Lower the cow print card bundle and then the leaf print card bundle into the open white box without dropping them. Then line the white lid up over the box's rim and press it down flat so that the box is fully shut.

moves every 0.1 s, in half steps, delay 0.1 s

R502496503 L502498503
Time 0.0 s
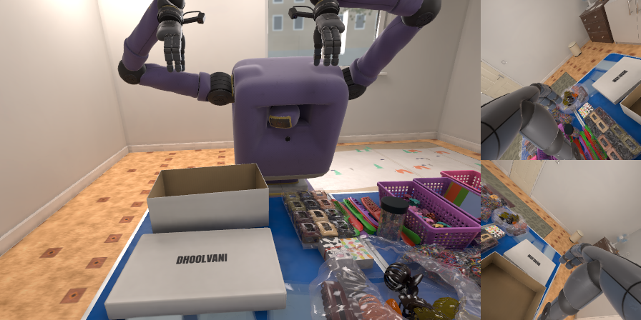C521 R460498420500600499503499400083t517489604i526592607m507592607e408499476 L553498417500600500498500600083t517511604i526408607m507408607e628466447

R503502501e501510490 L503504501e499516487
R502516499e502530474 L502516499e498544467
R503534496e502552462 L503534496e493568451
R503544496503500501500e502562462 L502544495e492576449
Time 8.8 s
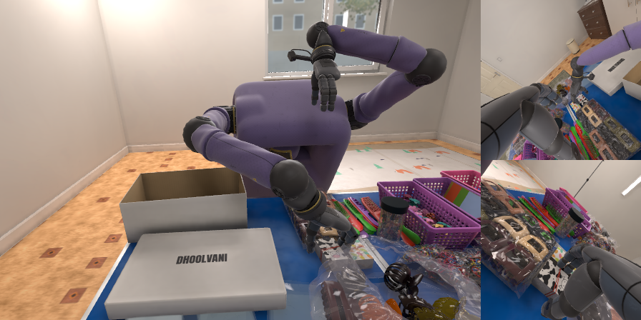C521 R544593358500600500599500510059t517503606i526578606m507578606e473540407 L553524417500600500498500600083t517511604i526408607m507408607e622504424

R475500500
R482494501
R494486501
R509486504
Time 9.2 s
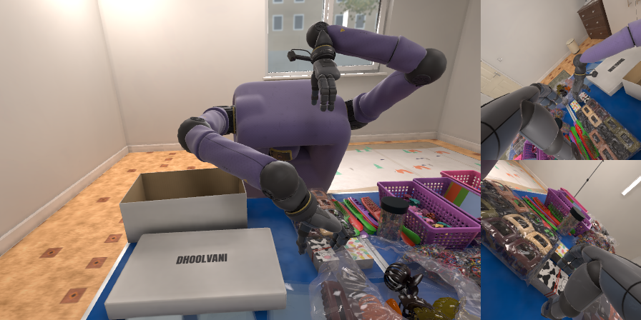C521 R540593358500600500599500510059t517503606i526578606m507578606e469540407 L553524417500600499498501600083t517511604i526408607m507408607e622504424

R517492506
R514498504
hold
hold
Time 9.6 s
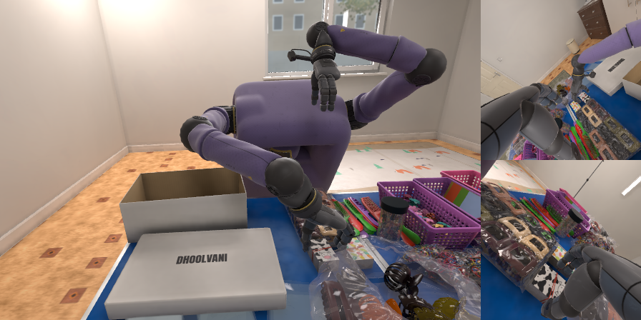C521 R542592358500600500599500510059t517503606i526578606m507578606e471540407 L553524417500600499498501600083t517511604i526408607m507408607e622504424

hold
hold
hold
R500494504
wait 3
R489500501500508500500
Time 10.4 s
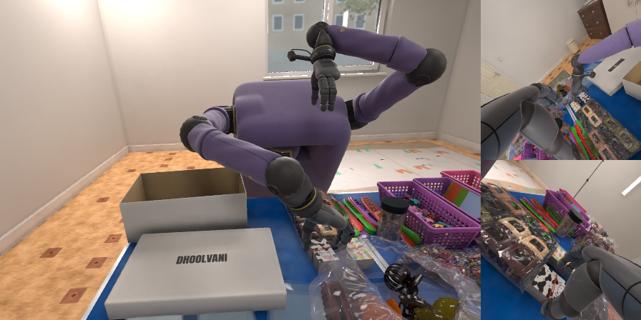C521 R542592358500600500599500510059t517503606i526578606m507578606e471540407 L553524417500600499498501600083t517511604i526408607m507408607e622504424

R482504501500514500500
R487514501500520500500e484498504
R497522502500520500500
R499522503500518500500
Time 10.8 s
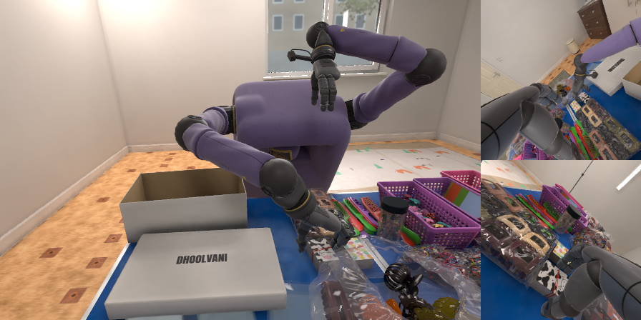C521 R540594358500600500600500501059t517503606i526578606m507578606e467539408 L553524417500600499498501600083t517511604i526408607m507408607e622504424

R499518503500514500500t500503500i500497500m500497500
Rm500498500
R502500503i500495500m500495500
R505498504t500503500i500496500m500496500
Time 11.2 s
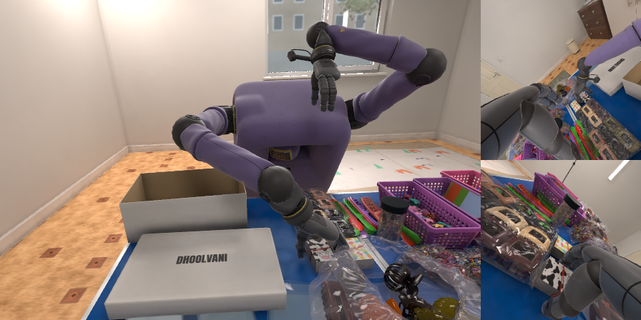C521 R540598358500600500600500491056t517505606i526576606m507576606e465539408 L553524417500600499498500600083t517511604i526408607m507408607e622504424

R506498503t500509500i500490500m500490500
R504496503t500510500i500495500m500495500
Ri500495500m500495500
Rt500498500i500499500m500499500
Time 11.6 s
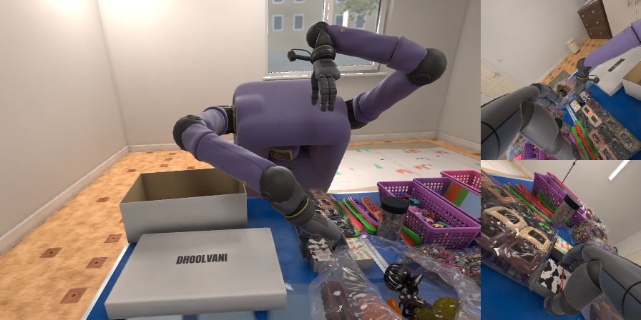C521 R540598358500600500600500491042t517511606i526569607m507569607e466539408 L553524417500600499498501600083t517511604i526408607m507408607e622504424

Rt500503499i500495499m500497499
Rt500509498i500491498m500495499
R499492503t500515498i500490498m500495499
R501472502
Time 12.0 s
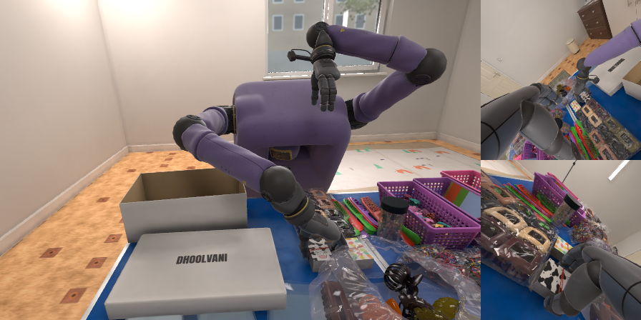C521 R540598358500600500600500491041t517511606i526567606m507567606e466539408 L553524417500600499498501600083t517511604i526408607m507408607e622504424

R501448502t500515498i500488498m500493499
R499426503e503464505
R499418503
R501430502m500494499
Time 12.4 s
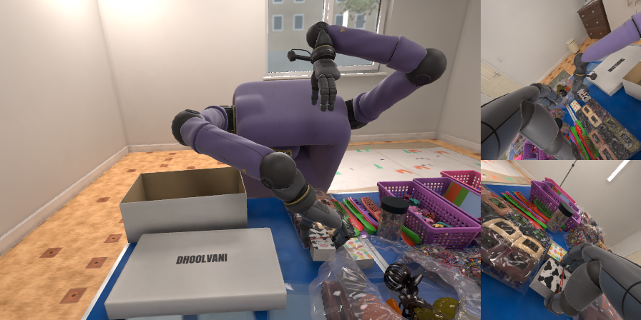C521 R540586358500600500600500491039t518512606i526566606m507566606e466531409 L553524417500600499498501600083t517511604i526408607m507408607e622504424

R501452502
R501474502
hold
hold
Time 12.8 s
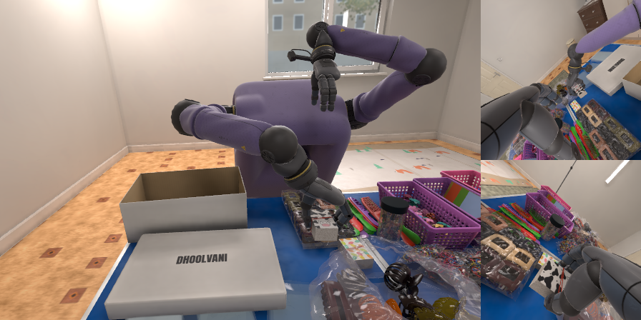C521 R540578358500600500600500491039t518512606i526566606m507566606e466529409 L553524417500600499498501600083t517511604i526408607m507408607e622504424

R484482511
R464464522500498500500
R446446530500496500500e450474521
R434440537500496500500e439470530
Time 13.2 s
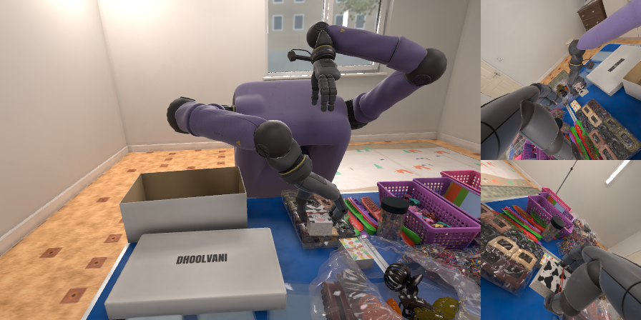C521 R537575360500600500600500492039t518512606i526566606m507566607e462527411 L553524417500600500498500600083t517511604i526408607m507408607e622504424

R423440543500494500500e432478534
R421444547502494499500e433486535
R417456549502494499500e429492542
R413466549500494500500t499515498e428498547
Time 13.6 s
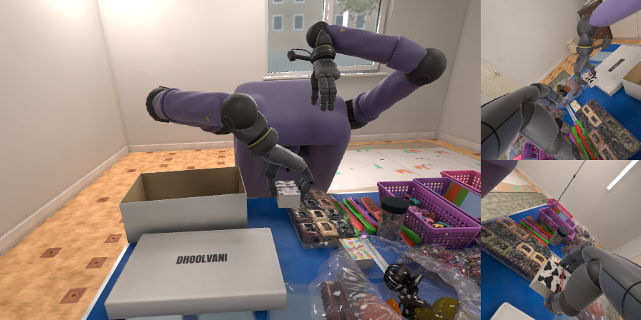C521 R521563369500600500600500496039t518512606i526566606m507566607e446521419 L553524418500600499498501600083t517511604i526408607m507408607e622504424

R412480551500494500500e431506548
R410490552501494502500
R407496552501494502500
R408494553500494500500
